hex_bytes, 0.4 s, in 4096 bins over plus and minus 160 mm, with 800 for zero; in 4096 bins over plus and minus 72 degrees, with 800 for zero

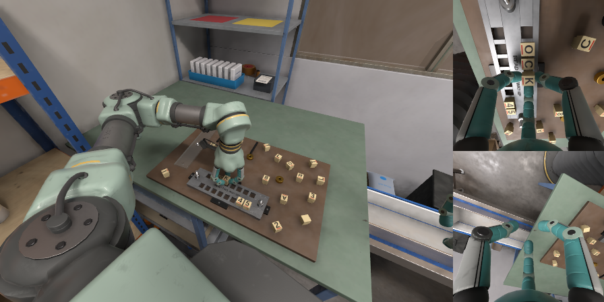R 445 352 138, 0 100 0, -82 0 57, 38, tips 0 -27 147, 23 14 147, -23 14 147. L 3 476 370, -4 100 4, 0 -4 100, 18, tips 0 19 147, 17 -10 147, -10 -6 146. Base. Head 38 43. Camera 1435, 0 69 73, 100 0 0

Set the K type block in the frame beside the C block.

800800800800800800BAD8008008008008008008008008007F18028188098017EBF9A800800800800800800800800800800800800800800
